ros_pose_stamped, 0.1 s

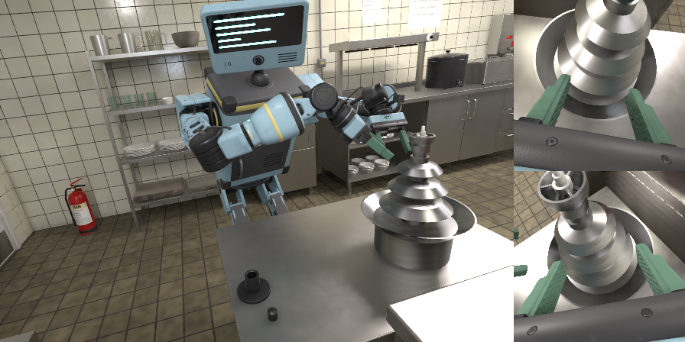R 600 111 327, 42 61 -68, 82 -57 0, 80. L 521 251 276, 67 -23 -71, -33 -94 0, 65. Base. Camera 1120 -456 568, -87 35 -35, 41 91 -10
right_pose: {position: {x: 0.6003, y: 0.1114, z: 0.3274}, orientation: {x: -0.810, y: -0.426, z: -0.357, w: 0.187}}
right_gripper: {position: 0.0803}
left_pose: {position: {x: 0.5212, y: 0.2506, z: 0.2757}, orientation: {x: 0.910, y: -0.155, z: 0.378, w: 0.065}}
left_gripper: {position: 0.0645}
base: {forward: 0.0000, left: 0.0000, turn_left: 0.000}

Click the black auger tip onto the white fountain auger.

right_pose: {position: {x: 0.6043, y: 0.0670, z: 0.2965}, orientation: {x: -0.804, y: -0.440, z: -0.349, w: 0.194}}
right_gripper: {position: 0.0773}
left_pose: {position: {x: 0.5216, y: 0.2509, z: 0.2753}, orientation: {x: 0.911, y: -0.155, z: 0.378, w: 0.064}}
base: {forward: 0.0001, left: 0.0000, turn_left: 0.000}
